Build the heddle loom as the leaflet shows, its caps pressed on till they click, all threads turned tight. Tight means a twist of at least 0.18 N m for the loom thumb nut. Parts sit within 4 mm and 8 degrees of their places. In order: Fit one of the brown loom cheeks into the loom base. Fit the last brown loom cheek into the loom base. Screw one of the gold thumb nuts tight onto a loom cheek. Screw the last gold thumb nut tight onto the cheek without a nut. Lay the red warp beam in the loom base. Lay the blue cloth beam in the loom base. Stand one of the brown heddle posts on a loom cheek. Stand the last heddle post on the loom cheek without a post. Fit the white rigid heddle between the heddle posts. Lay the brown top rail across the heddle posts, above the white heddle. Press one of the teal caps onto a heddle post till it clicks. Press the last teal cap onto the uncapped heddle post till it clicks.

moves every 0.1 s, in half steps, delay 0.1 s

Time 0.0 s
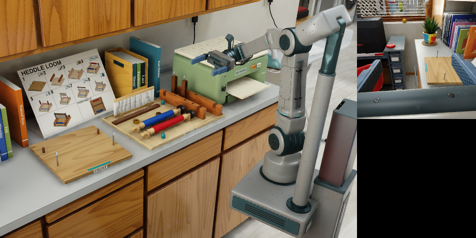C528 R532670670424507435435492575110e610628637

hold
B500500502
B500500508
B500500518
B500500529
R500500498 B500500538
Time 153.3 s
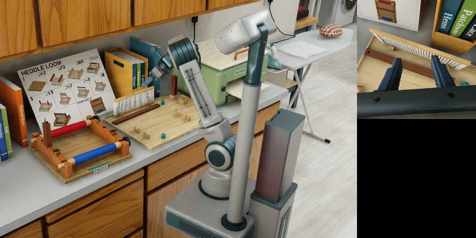C528 R477716734440576524539503592046e511645637

R587502583500526498500
R589504583502528498500
R587506583502528496500e502530550
R587510583502528496500e503534554
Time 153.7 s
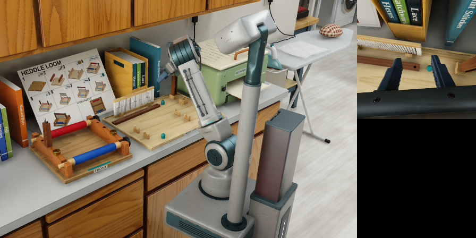C528 R496717751447577535556502583046e512650648

R587516579500528496500e507536556
R576522568500526498500e508532549
R558526551500520498500
R532518527
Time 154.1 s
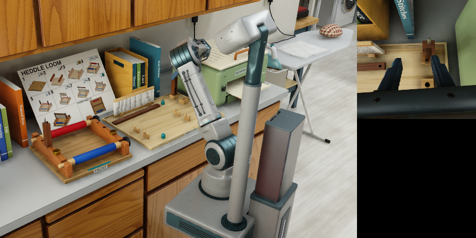C528 R511721766455579543570501572046e513657658

R511506509502504500500
hold
R498500498
R498504502
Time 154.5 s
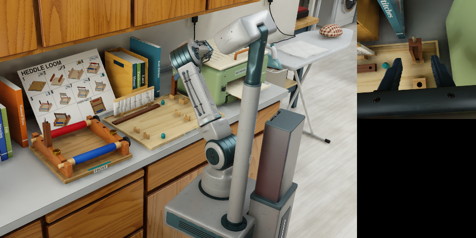C528 R512722767456578544571500570046e514657659

R489520511
R477536518500502500500
R474544524
R478540522
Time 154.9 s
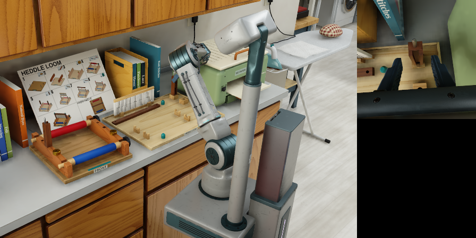C528 R509728770457578544572500570046e512661662

R482536520
R483530517
R489520511
hold
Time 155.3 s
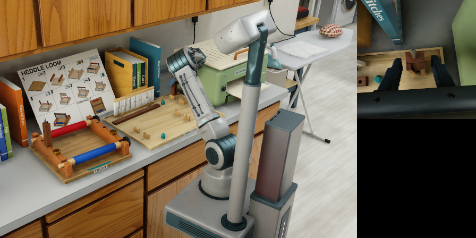C528 R505734774457578544572500570046e511665665

R500500498
hold
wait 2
R500500500500500500460
R500500500500500500460
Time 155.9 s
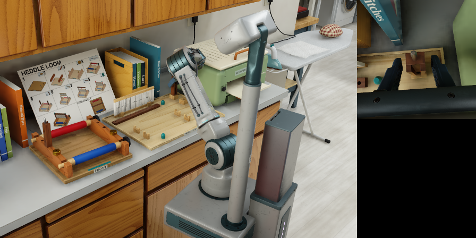C528 R505734774457578544572500570046e511665665

R500500500500500500463
hold
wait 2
R500474500
R498448498502498496500e497488486
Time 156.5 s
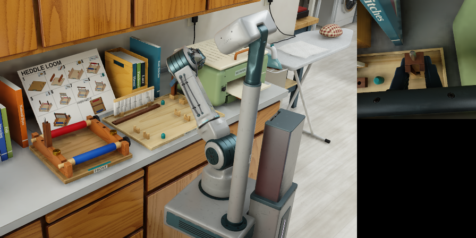C528 R505734774457578544572500570022e511665665

R483432485511482483500e488478471
R462438473521462468500e476472456
R443446461530444453500e467470443
R432454452533432443500
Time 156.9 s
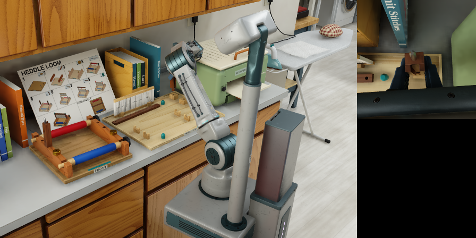C528 R501721770461580545557482580022e507660657

R429460446533426437500
R431464442529426435500
R436472435525424436500
R440478431523422434500
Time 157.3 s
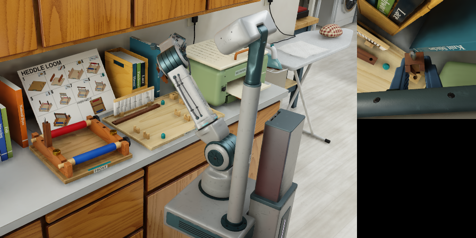C528 R486713759474585547496451587022e500654642

R444482424519420434500
R447486422517420434500e476484428
R449490418513420435500
R451494416509420435500
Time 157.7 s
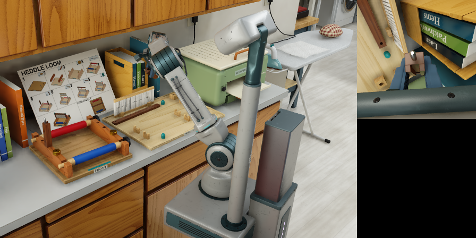C528 R475710743488587548430459558022e495650627

R453496414505420435500
R454498411500420434500
R454500409496420434500
R456500409495420434500
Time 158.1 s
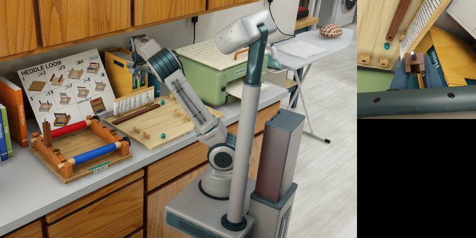C528 R465709725502588547400500505022e494648614

R458500409491420437500e494498452
R456500409487420437500
R454500409485422435500
R456500409481422435500
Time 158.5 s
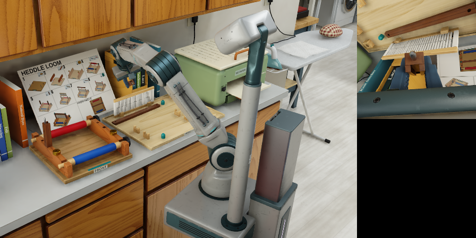C528 R456709706516587546423540450022e494647605

R458500409477422436500
R458500409473422438500
R458502409469422438500
R458506409467424439500
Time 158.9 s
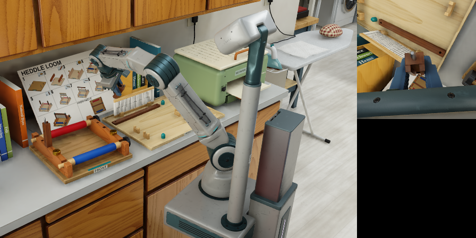C528 R447709688530585544485550415022e492648602

R458510411463424439500
R461512415461428441500e469526491
R468516426462438449500
R477520442468450458500
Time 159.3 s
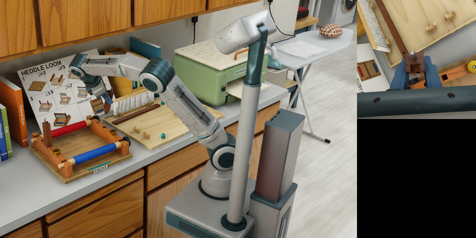C528 R439711670543580541548519414022e487653600

R489514469480470476500
hold
R500500500
hold
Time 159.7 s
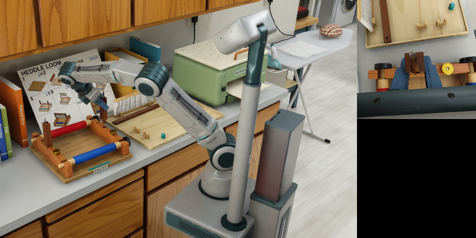C528 R437713664547579540564500423022e485654600

R500502500
R500514502
R500526502
R500530500502500500500
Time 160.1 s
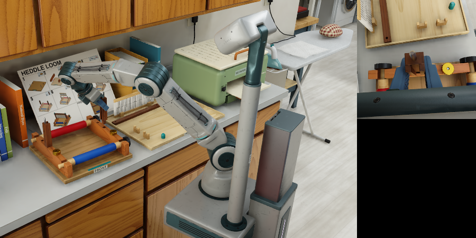C528 R437715664547579540564501423022e485655600

R500524500
R502514500
hold
hold
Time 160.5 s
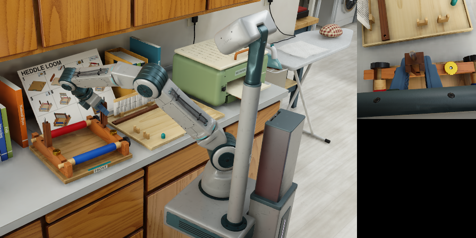C528 R437719664547578541564501423022e484656599

hold
R498514500
R498526500
R500522500
R500508500
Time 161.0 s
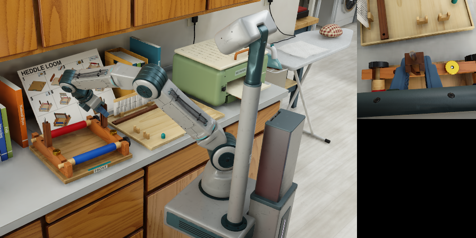C528 R437723664547578541564501423022e483656599

R500502500
hold
R500502500500500500521
hold
